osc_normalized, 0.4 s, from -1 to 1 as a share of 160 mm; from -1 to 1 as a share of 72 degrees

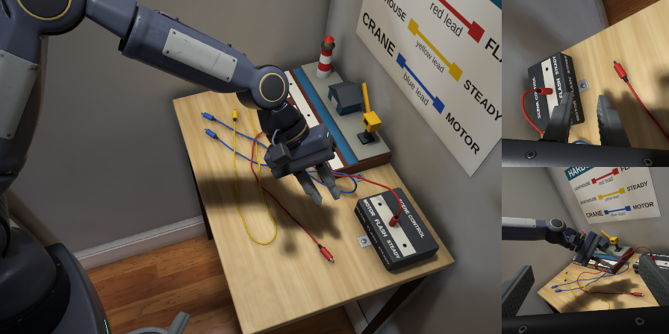R 366 -107 1136, 66 75 -7, 69 -64 -34, 110. L 602 127 937, 33 -56 -76, -77 30 -56, 25. Camera 363 -184 1545, 18 55 -81, 94 -34 -2

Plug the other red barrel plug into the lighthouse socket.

[0.000, 0.000, 0.000, 0.000, 0.000, 0.000, -1.00, -0.083, 0.002, -0.184, -0.168, 0.304, 0.247, 0.55]
